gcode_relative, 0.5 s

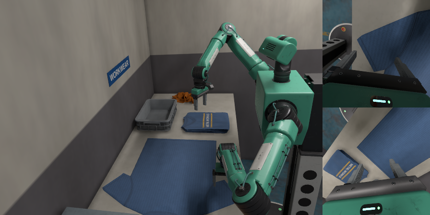R 461 -127 337, 0 0 -100, 53 85 0, 75. L 305 244 72, 0 0 -100, 100 2 0, 110. Base. Camera 333 1292 1016, 23 -87 -43, -97 -21 -9

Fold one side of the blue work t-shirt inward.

T1 G91 G1 X-24.1 Y-46.5 Z-78.7 A0.1 B0.1 C-17.6 S63.0
T2 G91 G1 X-1.4 Y-0.6 Z-1.6 A0.4 B-0.5 C0.0 S98.0
